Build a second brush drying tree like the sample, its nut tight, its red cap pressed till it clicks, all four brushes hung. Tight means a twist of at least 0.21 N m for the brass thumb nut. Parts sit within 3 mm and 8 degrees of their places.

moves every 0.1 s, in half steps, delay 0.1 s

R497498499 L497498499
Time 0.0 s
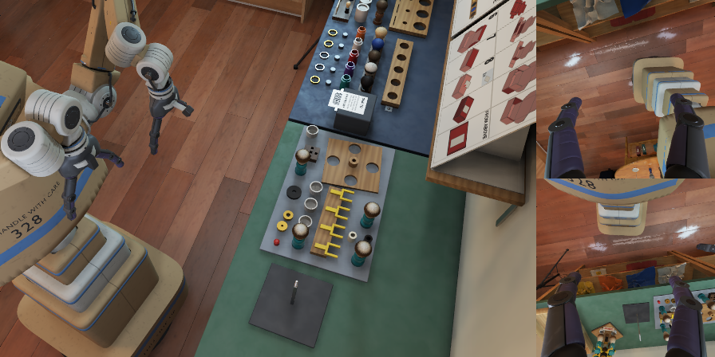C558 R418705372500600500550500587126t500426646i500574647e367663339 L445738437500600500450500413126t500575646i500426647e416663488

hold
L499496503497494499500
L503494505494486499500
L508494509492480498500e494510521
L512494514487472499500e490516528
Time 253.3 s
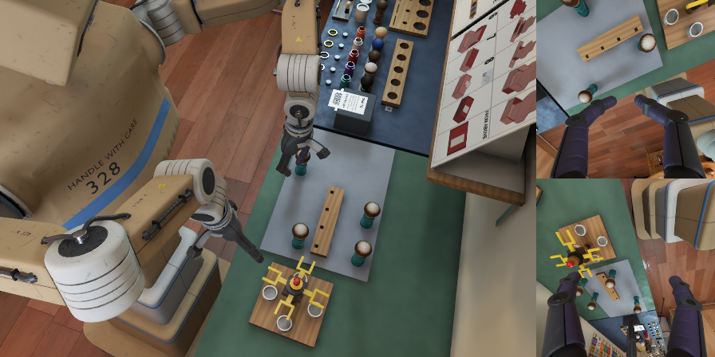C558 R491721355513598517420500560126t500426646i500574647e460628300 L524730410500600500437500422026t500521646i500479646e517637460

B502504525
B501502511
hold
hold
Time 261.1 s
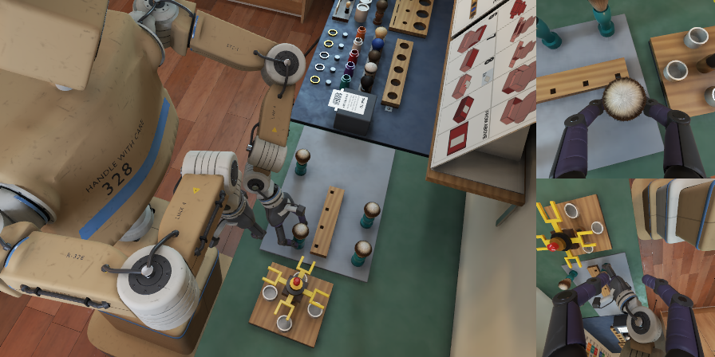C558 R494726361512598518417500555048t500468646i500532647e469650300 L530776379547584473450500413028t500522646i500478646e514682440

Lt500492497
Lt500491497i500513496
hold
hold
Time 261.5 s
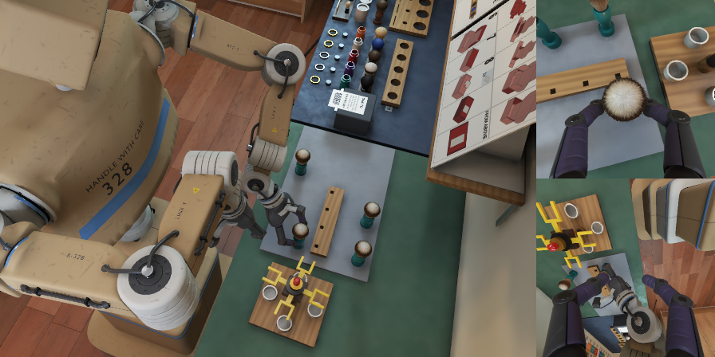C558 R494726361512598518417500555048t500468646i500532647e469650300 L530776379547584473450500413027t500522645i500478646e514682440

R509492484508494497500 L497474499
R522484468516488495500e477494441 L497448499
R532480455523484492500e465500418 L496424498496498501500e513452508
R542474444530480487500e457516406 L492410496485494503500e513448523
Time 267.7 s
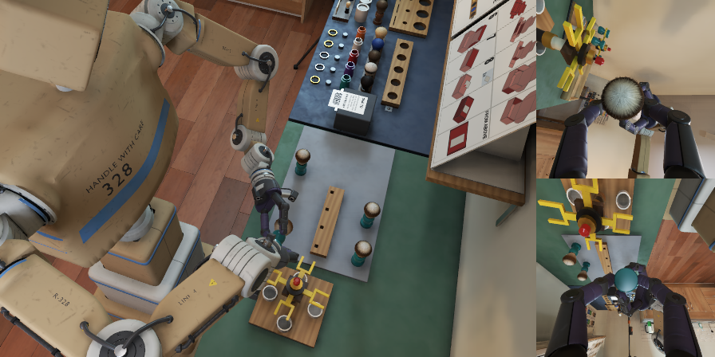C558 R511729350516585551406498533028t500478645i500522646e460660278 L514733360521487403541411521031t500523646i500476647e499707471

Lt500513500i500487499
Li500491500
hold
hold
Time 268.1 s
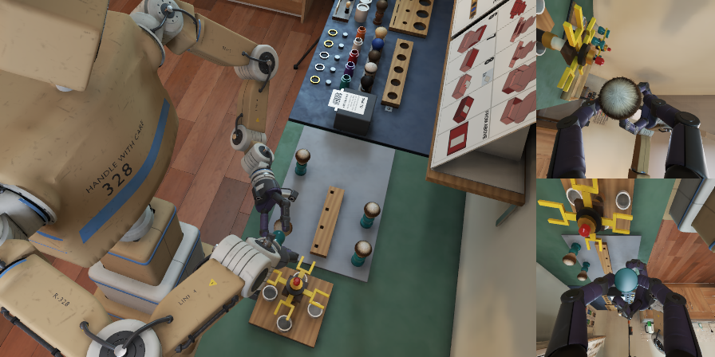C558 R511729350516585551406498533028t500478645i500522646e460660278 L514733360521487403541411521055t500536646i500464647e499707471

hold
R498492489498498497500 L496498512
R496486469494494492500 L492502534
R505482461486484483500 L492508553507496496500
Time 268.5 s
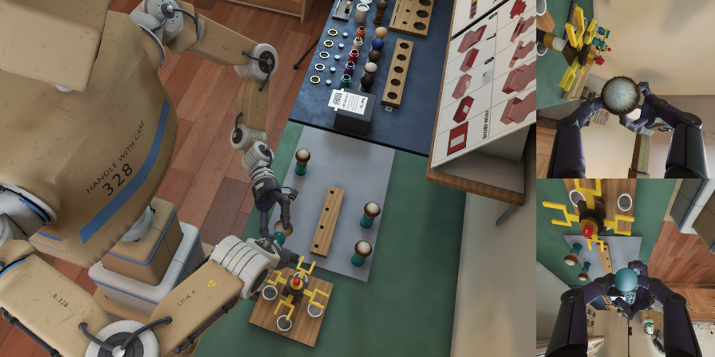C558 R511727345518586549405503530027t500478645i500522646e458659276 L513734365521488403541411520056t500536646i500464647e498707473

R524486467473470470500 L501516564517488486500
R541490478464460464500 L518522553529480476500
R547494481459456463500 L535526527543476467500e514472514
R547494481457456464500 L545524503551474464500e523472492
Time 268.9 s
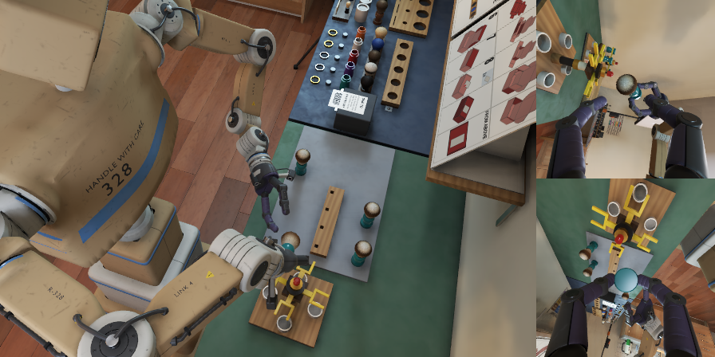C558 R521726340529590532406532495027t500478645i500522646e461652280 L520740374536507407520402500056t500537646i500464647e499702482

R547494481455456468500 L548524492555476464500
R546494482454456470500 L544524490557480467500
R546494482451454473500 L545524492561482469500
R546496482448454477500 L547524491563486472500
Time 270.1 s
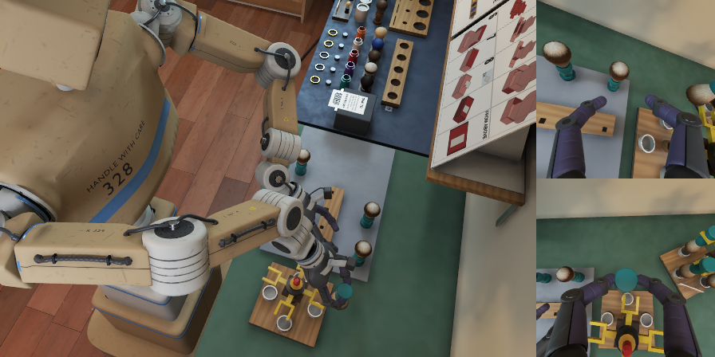C558 R550743329555582481465501406027t500478645i500522646e472660315 L552758370568569474484479404056t500537646i500464647e511693446

R494564499e499562513 L521516496543502503500
R493538500499500498500e499536513 L512510497527502504500
R494514502e499518506 L503504501
hold
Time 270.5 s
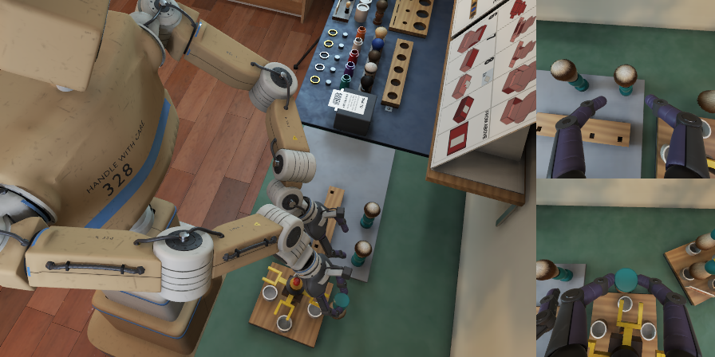C558 R550753329555581479465500406027t500478645i500522646e472668316 L556761370566574488483499402056t500537646i500464647e509693434

hold
hold
hold
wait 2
R477496494499500503500 L509512496503500501500
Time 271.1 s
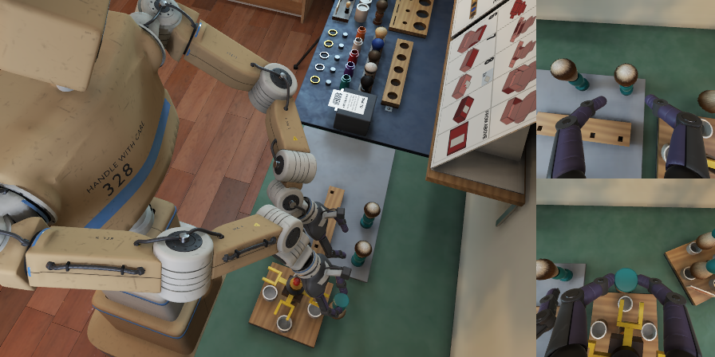C558 R550753329555581480465500406027t500478645i500522646e472668316 L556762370566574488483499401056t500537646i500464647e509693434

R460496490 L524530493
R460496498 L535538491
R467496508 L539544491
R468496514499502503500 L533536492
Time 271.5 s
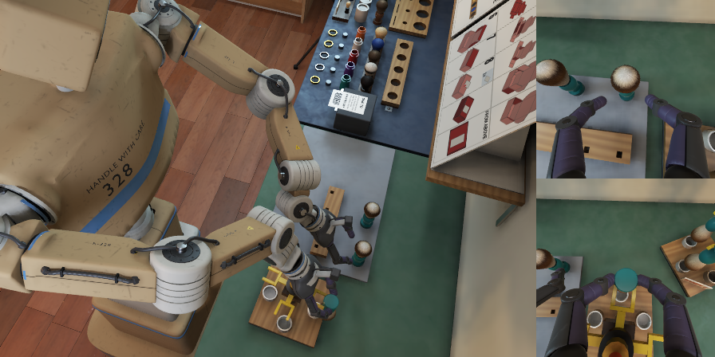C558 R542753329554581479465499406027t500478645i500522646e472666311 L564770368565575490483501401056t500537646i500464647e506693427

R469498515 L524526496
R478500510 L518520498
R484502505 L513514498
R491502504 L506506498
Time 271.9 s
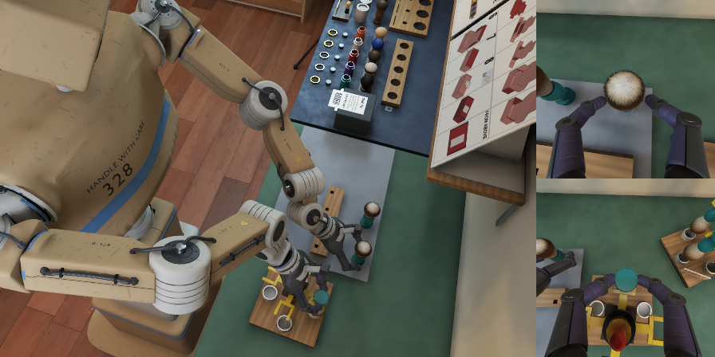C558 R538754331553582479465499406027t500478645i500522646e472666311 L569776367566575489483501401056t500537646i500464647e503695422

hold
hold
hold
hold
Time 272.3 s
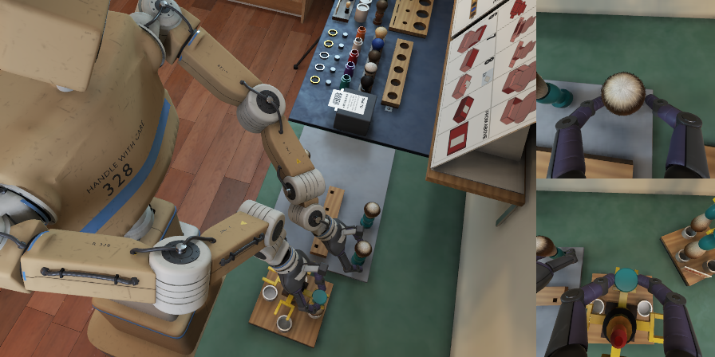C558 R538754331553582479465499406027t500478645i500522646e472666311 L569777367566575489483501401056t500537646i500464647e502696421

hold
L495494503
hold
L496494505
hold
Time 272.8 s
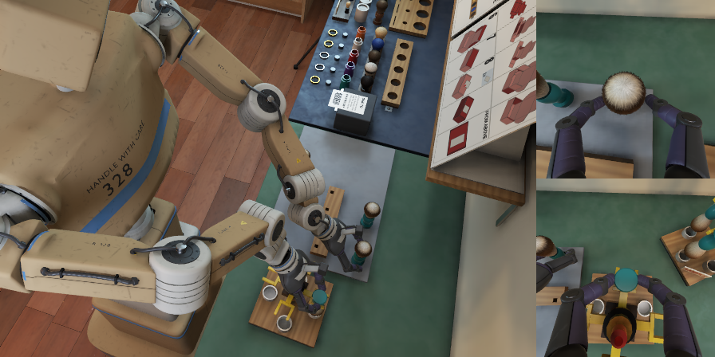C558 R538754331553582479465499406027t500478645i500522646e472666311 L569776367566575489483501401056t500537646i500464647e503695422

hold
hold
Rt500516494i500476491 Lt500495501i500505500
Rt500499500i500499500
Rt500498500i500502500 Lt500495500i500505500
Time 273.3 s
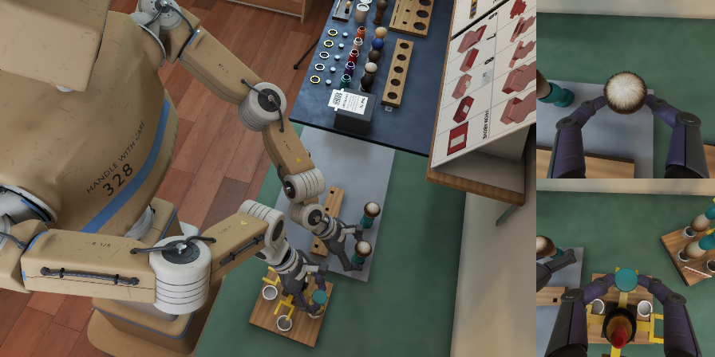C558 R538754331553582479465499406029t500477646i500523647e472666311 L569776367566575489483501401049t500533646i500467647e503695422

Rt500496500i500504500 Lt500494500i500505500
Rt500492500i500508500 Lt500494500i500505500
Rt500491500i500508500 Lt500495500i500505500
Rt500494500i500505500 Lt500494500i500505500
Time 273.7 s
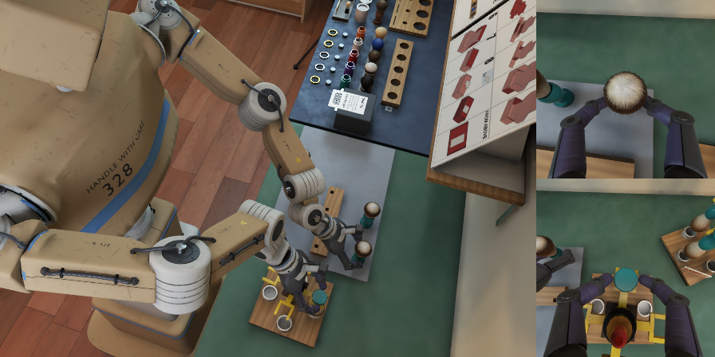C558 R538754331553582479465499406044t500469646i500530647e472666311 L569776367566575489483500401037t500526646i500472647e503695422

Rt500498500 Lt500494500i500505500
Lt500494500i500505500
Lt500494500i500505500
Lt500497499i500504499
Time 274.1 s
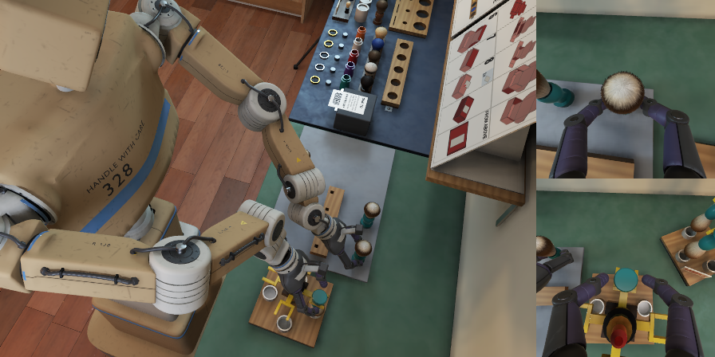C558 R538754331553582479465499406048t500467646i500532647e472666311 L569776367566575489483500401029t500521647i500476647e503695422

Lt500495498i500510497
Lt500492496i500515495
hold
Lt500490497
hold
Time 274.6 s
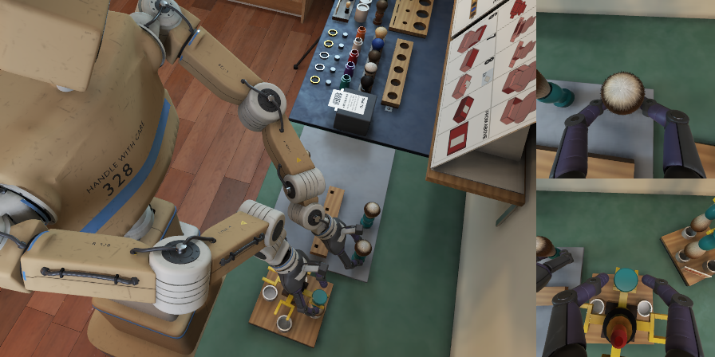C558 R538754331553582479465499406048t500467646i500532647e472666311 L569776367566575489483501401027t500521646i500477647e503695422

hold
R497478499 L496474501i500514495
R496456501502498499500 L496454501496500501500
R487442502510496493500 L487440502482500505500
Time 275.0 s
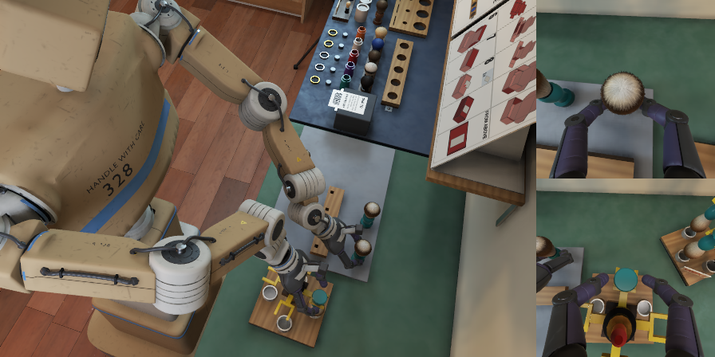C558 R538749331554582480465499406048t500467646i500532647e472663309 L569772367566575488483499401027t500520646i500477646e505693425

R477436501524494489500 L473436499463500510500
R466432503541488482500 L463434495449500517500
R457432507551484479500 L457438490442500524500
R451430506557482477500 L453438488439502528500
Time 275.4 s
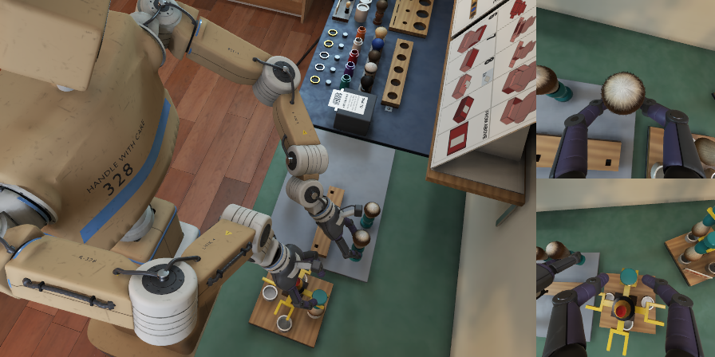C558 R533737333562578501473523407048t500467646i500532647e464655285 L563760366559574466485469406027t500520646i500477646e512691446

R454432507558480479500 L455438489440502533500
R454434507560478482500 L457440490442504536500
R457432507560478482500 L457440490444506539500
R461434507557478484500 L456440488447508543500
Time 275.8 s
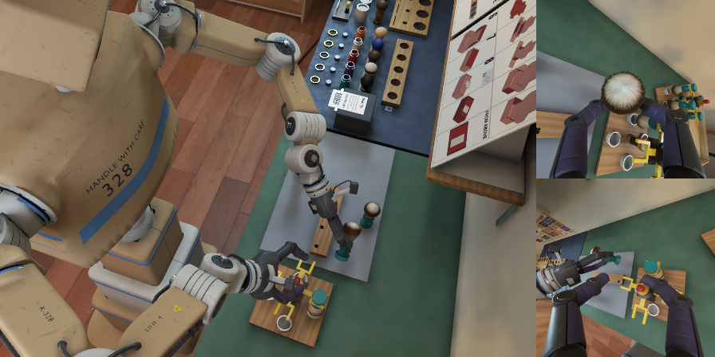C558 R523723335569560541491563423048t500467646i500532647e443662260 L553747362541564435497430429027t500520646i500477646e511692464

R466444506549478487500 L456442488448508544500
R473458503537484490500 L459442489452510546500
R481470503526488492500 L457442490454514550500
R489482502514492496500 L456442488458516552500
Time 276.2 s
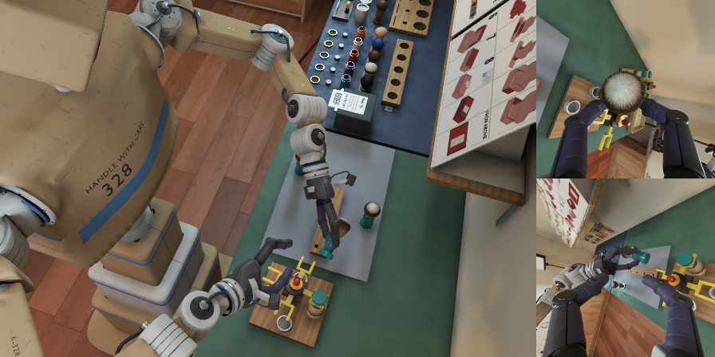C558 R516711337566537565505584446048t500467646i500532647e431668253 L543734358517545413521412458027t500520646i500477646e507695471

L458444487461518550500
L461446488464520550500
L462450489469522547500
L470460491478518536500
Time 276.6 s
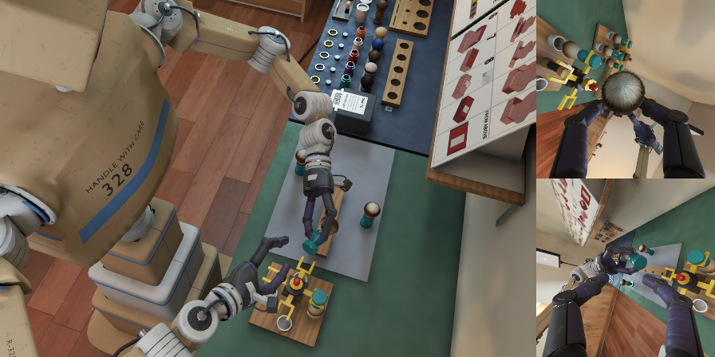C558 R515710337565534568507586449048t500467646i500532647e430668253 L534722355492521403550416478027t500520646i500477646e506698469

L479474494487512523500
hold
L496494501497502502500
hold
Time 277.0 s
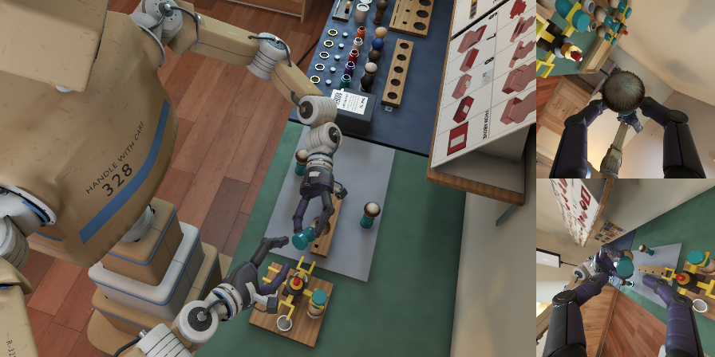C558 R515710337565534568507586449048t500467646i500532647e430668253 L530717354482510402560422481027t500520646i500477646e506699467

hold
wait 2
R499498503
L498500501
R498498504
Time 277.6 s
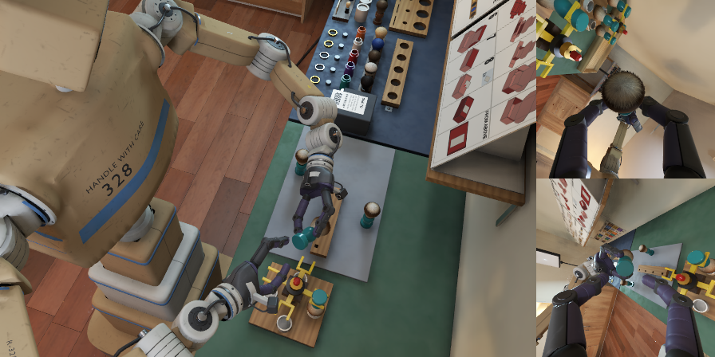C558 R516710337565534568507586449048t500467646i500532647e430668253 L530718354482510402560422481027t500520646i500477646e506699467

hold
L496496501
hold
hold
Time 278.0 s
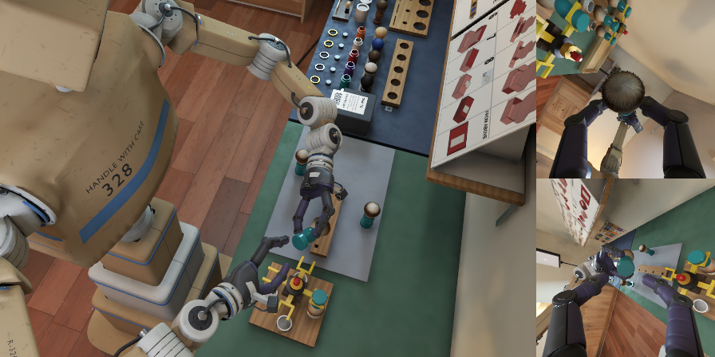C558 R516710337565534568507586449048t500467646i500532647e431668253 L530718354482510402560422481027t500520646i500477646e506699467

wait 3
R510504515500502500500
R520510527
R525514534502502499500e543510525
R523514531e537512523
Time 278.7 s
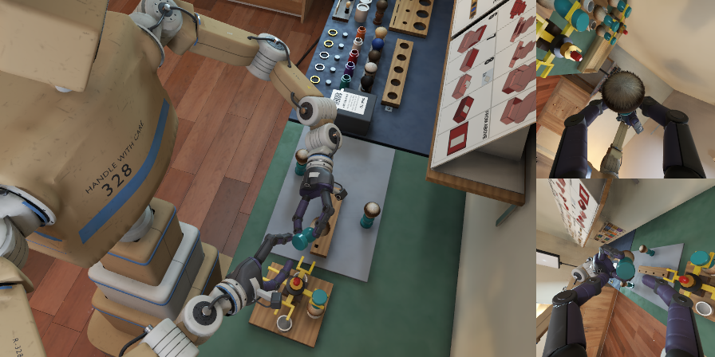C558 R519712341566534567507586450048t500467646i500532647e436670257 L530718354482510402560422481027t500520646i500477646e506699467

R519510526
R512506518
R507500510
hold
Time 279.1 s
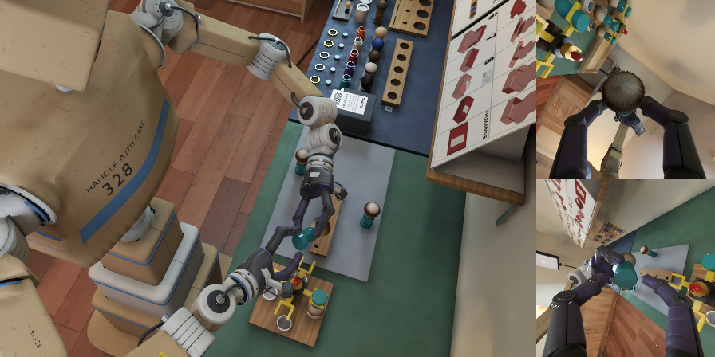C558 R523715346566533567507586450048t500467646i500532647e441672260 L530718354482510402560422481027t500520646i500477646e506699467

hold
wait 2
Rt500505500i500495500
hold
Ri500495500
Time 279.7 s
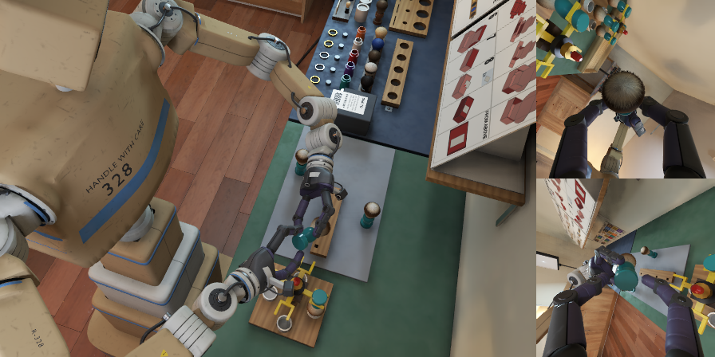C558 R523715346566533567507586450042t500471646i500529647e441672260 L530718354482510402560422481027t500520646i500477646e506699467

Rt500505500i500495500
Ri500495500
Rt500504500i500495500
Rt500505500i500498500
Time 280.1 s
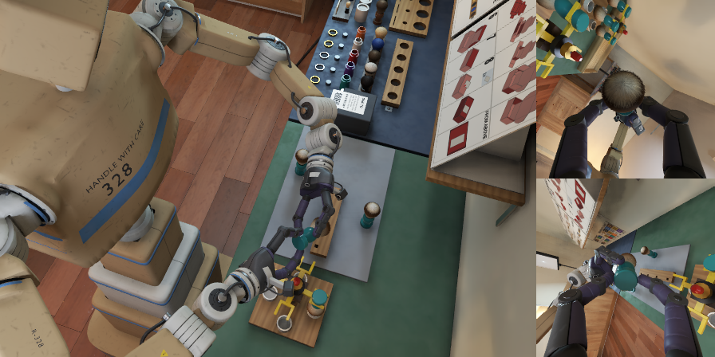C558 R523715346566533567507586450033t500475646i500524647e441672260 L530718354482510402560422481027t500520646i500477646e506699467

Rt500504499i500493498
Rt500512496i500481493
Rt500519492i500470487
Rt500521492i500468486
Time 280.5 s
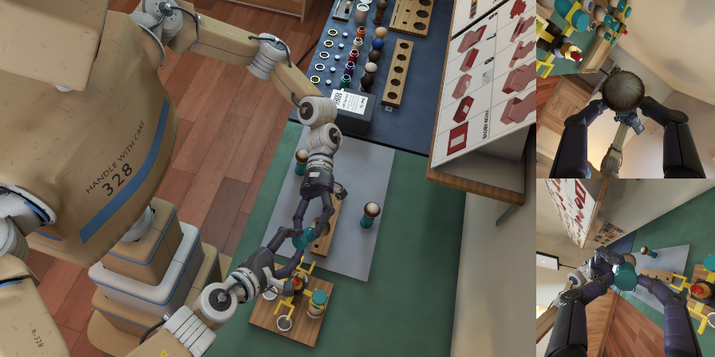C558 R523715346566533567507586450029t500477646i500523646e441672260 L530718354482510402560422481027t500520646i500477646e506699467

Rt500521492i500468486
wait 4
R497498499
hold
hold
Rt500527487i500460479 Lt500495498i500507498
Rt500529486i500458477 Lt500500499i500501500
Ri500458476 Lt500502500i500498500
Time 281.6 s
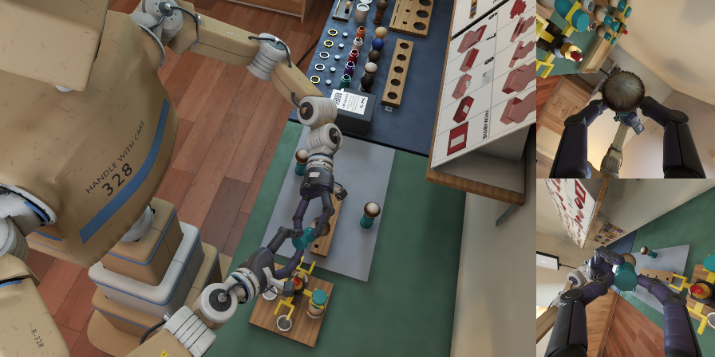C558 R523715346566533567507586450028t500478645i500522646e441672260 L530718354482510402560422481028t500521646i500476646e506699467

Rt500529486 Lt500504500i500496500
R496496501 Lt500512500i500490500
Lt500515500i500486500
Lt500511500i500491500
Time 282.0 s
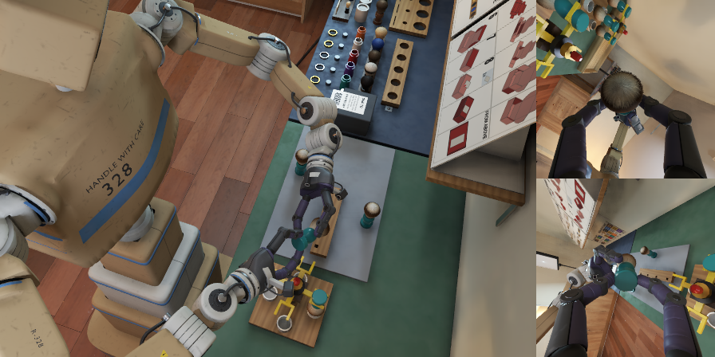C558 R523715346566534567507586450028t500478645i500522646e441672260 L530718354482510402560422481048t500532646i500467647e506699467

Li500497500
Lt500501500
hold
L499496513
L503494534
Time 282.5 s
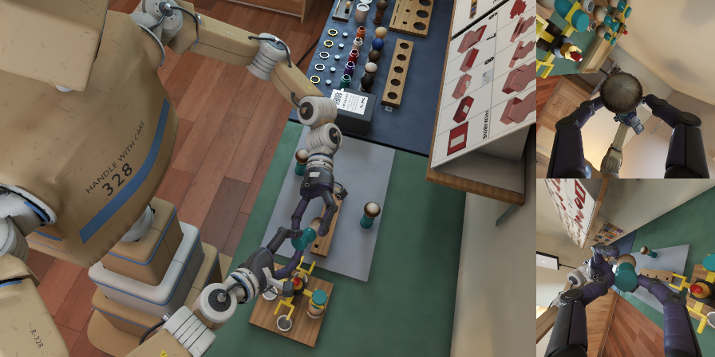C558 R523715346566534567507586450028t500478645i500522646e441672260 L530718354482510402560422481056t500537646i500464647e506699468

L513496559504496495500
L520504578511490488500
R489494495497500502500 L527518573522484476500
R472490483493500507500 L532534556533478463500
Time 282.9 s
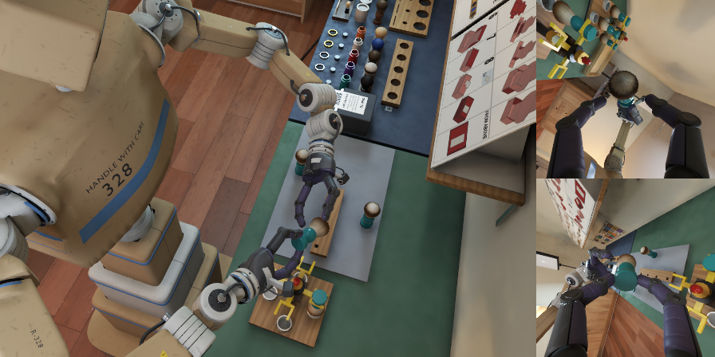C558 R523715346566534567507586450028t500478645i500522646e440671259 L534719367489517402555419479056t500537646i500464647e504695481

R460492483483500518500 L533542536541476456500
R457500493467498534500 L533546528547476455500
R460510505457498543500 L532546527549478458500
R463514513450500548500e572390570 L532548527552480459500
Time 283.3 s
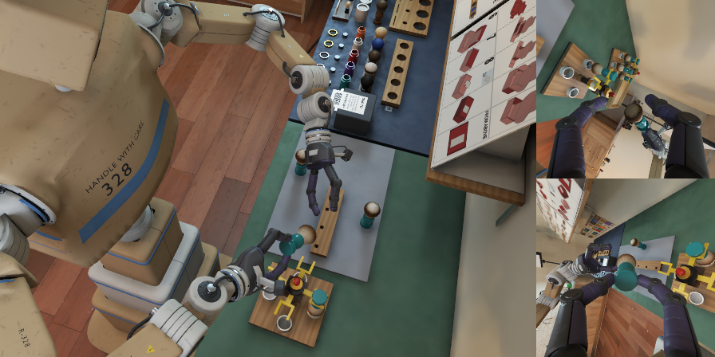C558 R515715343558556559493576435028t500478645i500522646e443656261 L542730376515547413534415460056t500537646i500464647e504690485

R466516513448500551500e580388598 L532548527554482459500
R464518512448500551500 L531548525557484462500
R464528512449500550500 L533548524559486466500
R463542513448500549500 L533548521561486469500
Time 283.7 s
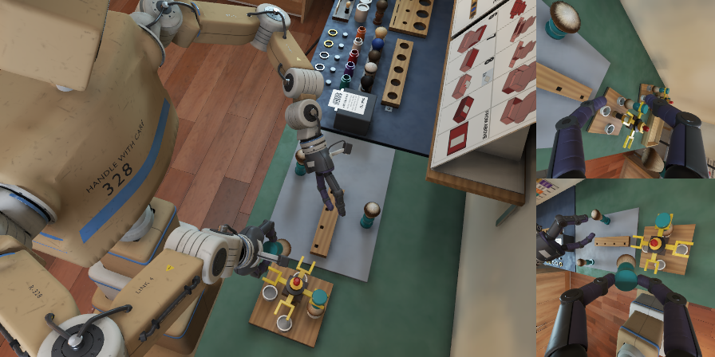C558 R507721345530590532472540413028t500478645i500522646e458637284 L551742383542569440517430431056t500537646i500464647e509688477

R466560513455500544500 L533550521563488472500
R473580510463500534500 L533550521566488476500
R483592507477500523500 L532548520565488479500
R489590502 L530544516563490482500
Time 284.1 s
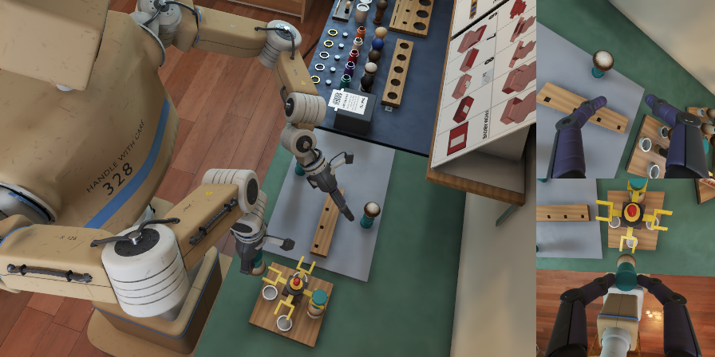C558 R500739347500600501465501406028t500478645i500522646e469643308 L561755390561578485514471405056t500537646i500464647e513688455

R493576500497500499500 L522536512554492488500
R494556499499500498500 L514526510541492492500
R497530499 L506514508524494496500
R497510502
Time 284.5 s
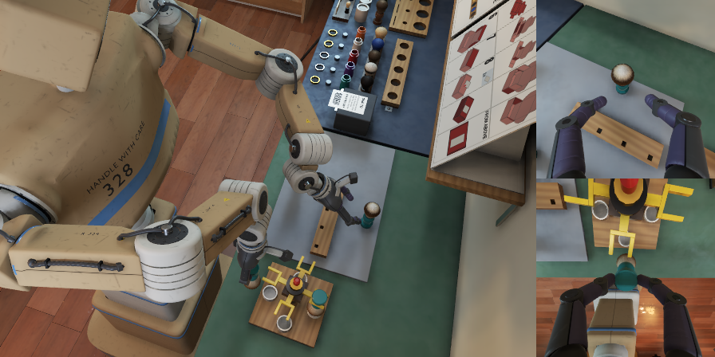C558 R500752347499600500465500406028t500478645i500522646e471652311 L565761393566575510517498401056t500537646i500464647e511689438

hold
hold
L497498499
hold
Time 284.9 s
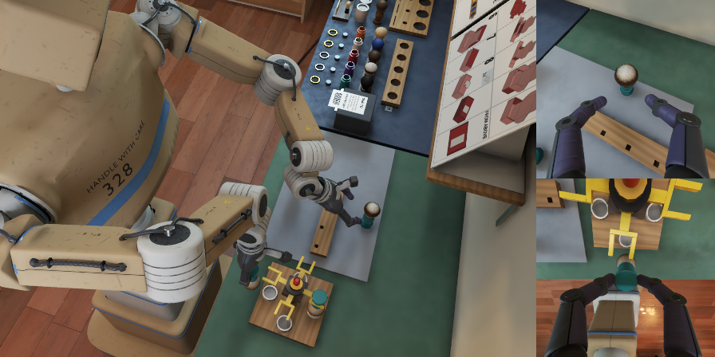C558 R500753347500600500465500406028t500478645i500522646e471652311 L565761393566574512518500402056t500537646i500464647e511689437

hold
hold
hold
L494494499
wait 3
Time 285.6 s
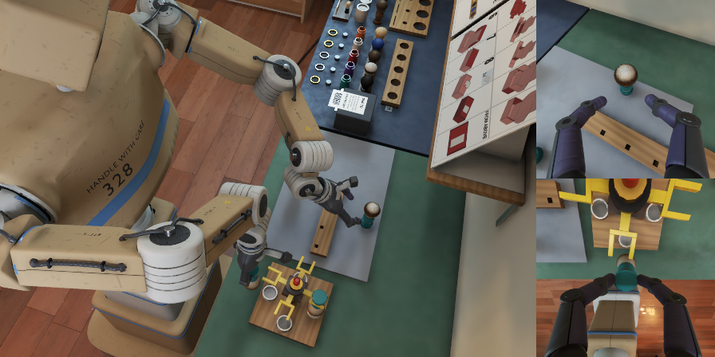C558 R500753347500600500465500406028t500478645i500522646e471652311 L565761393566575512518500402056t500537646i500464647e511689437

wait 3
R514498503501500497500 L511512502
R529498505 L524530503
R529498500 L534540504
R527496494 L540544507
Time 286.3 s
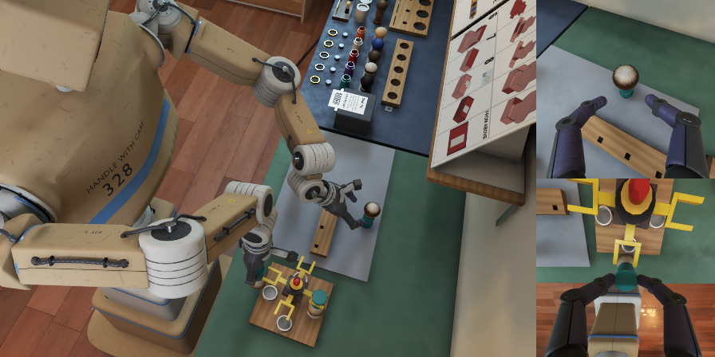C558 R505753347501600500465501406028t500478645i500522646e472653313 L570767394565575512518500402056t500537646i500464647e510690435

R524496489 L533536507
R520496487501500497500 L524526503
R518498488 L517520503
R517498489 L512516504
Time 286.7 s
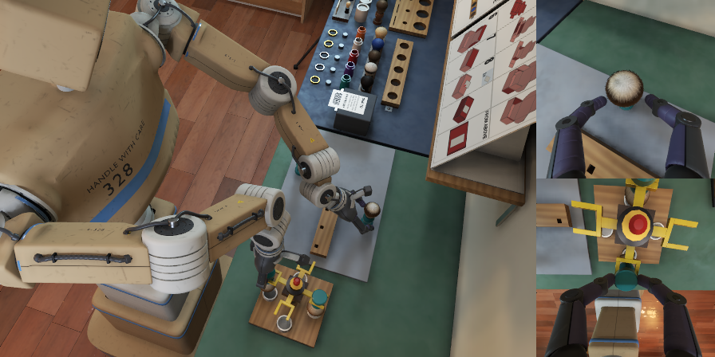C558 R511753345501600501465501406028t500478645i500522646e472654315 L578775395565575512518500402056t500537646i500464647e508693430

L506506501
R501496497 L500498500
hold
hold
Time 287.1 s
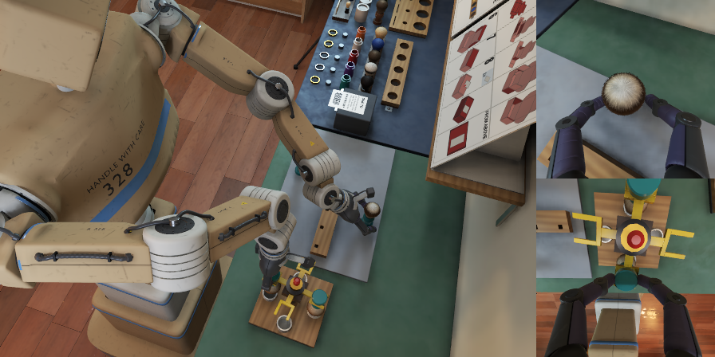C558 R512753344502600501465501406028t500478645i500522646e472654315 L579776395566575512518500402056t500537646i500464647e507693429

hold
hold
R494498499
hold
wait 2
